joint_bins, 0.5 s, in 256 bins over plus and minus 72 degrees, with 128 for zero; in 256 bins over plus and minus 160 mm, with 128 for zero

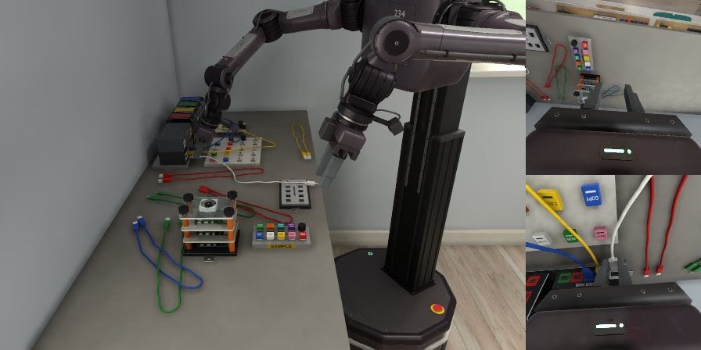R joints 77 50 -105 76 -50 -22 143, 605 -373 44, 36 -21 -91, 50 87 0, 15. L joints 93 66 -88 101 -73 -1 97, 555 294 249, 34 -17 -93, 47 88 1, 40. Torso joints 781. Base. Camera 989 882 640, -40 -79 -47, -88 47 -3

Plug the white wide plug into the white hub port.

129 127 129 124 127 131 127 1 128 128 128 128 128 128 128 93 128 128 128 128
